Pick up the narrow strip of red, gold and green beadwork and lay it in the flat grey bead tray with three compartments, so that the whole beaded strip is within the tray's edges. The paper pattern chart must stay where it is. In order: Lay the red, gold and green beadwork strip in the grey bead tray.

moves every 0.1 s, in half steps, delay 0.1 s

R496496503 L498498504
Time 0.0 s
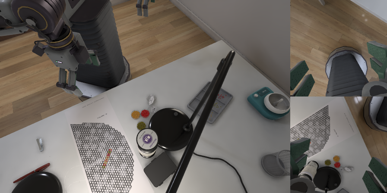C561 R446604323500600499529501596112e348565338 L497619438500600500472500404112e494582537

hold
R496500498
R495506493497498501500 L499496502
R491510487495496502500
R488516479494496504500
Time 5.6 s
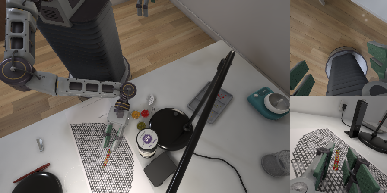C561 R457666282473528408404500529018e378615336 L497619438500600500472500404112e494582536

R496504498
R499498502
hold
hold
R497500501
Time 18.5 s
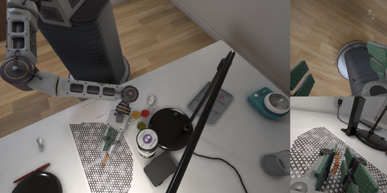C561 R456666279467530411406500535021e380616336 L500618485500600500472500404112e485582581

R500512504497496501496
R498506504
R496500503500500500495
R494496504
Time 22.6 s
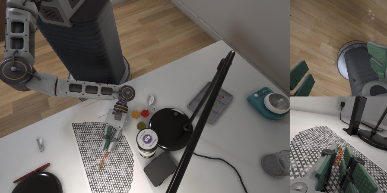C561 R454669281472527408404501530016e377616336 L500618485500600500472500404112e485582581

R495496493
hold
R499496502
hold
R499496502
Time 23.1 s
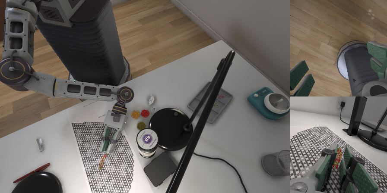C561 R453669280472527408404501530016e376616336 L500618485500600500472500404112e485582581

hold
R499496502500502500500
R500496500501504498500
R500496500501504498500
hold
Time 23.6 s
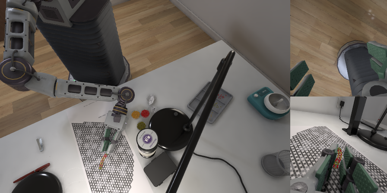C561 R453669280470528409405502531016e377616336 L500618485500600500472500404112e485582581

hold
R498496504498500499497
hold
hold
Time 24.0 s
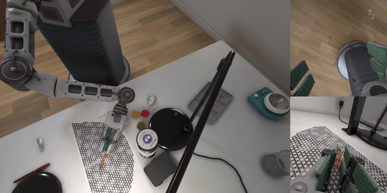C561 R453669280470528409405502532013e377616336 L500618485500600500472500404112e485582581

R499498502
R499500502
hold
hold
R499500502502500501497
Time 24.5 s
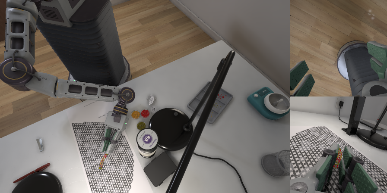C561 R453669280470527409405502532013e377616336 L500618485500600500472500404112e485582581

hold
R499500502500500500500
hold
hold
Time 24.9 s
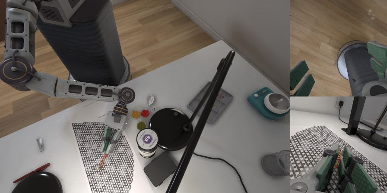C561 R453669280469527409405501532011e378616336 L500618485500600500472500404112e485582581

hold
R500490500503500499500
R498482499505500498500
R497476496506500496500
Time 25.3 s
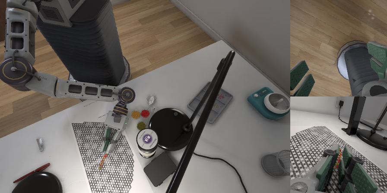C561 R453669279469528409405501532011e378616336 L500618484500600500472500404112e485582581

R496474496509500496500
R496474496512500495500
R496474494512500495500
R496474491511500496500
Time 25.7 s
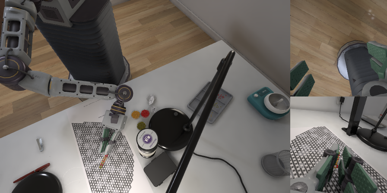C561 R453664278471536411405502532011e375613335 L500618485500600500472500404112e485582581

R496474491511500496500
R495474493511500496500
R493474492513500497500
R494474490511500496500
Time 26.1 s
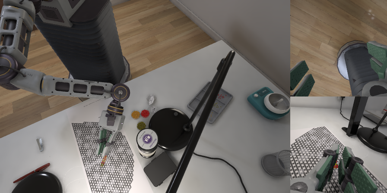C561 R452659276472544415405502532011e372609334 L500618485500600500472500404112e485582581

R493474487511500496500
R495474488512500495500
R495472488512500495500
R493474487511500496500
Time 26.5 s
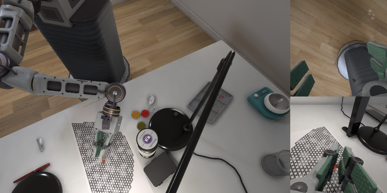C561 R451654273473552419405502532011e369606333 L500618485500600500472500404112e485582581

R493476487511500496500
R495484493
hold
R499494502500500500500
